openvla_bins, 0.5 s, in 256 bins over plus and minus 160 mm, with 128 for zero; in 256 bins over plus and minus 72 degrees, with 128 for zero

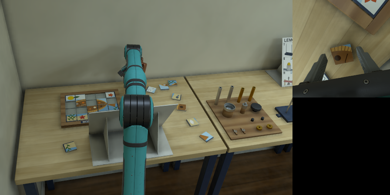R -85 -55 1652, -7 79 61, -87 -35 34, 65. Base. Camera 1010, 7 -79 -61

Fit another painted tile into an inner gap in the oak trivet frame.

127 140 138 128 128 128 150 128 128 128
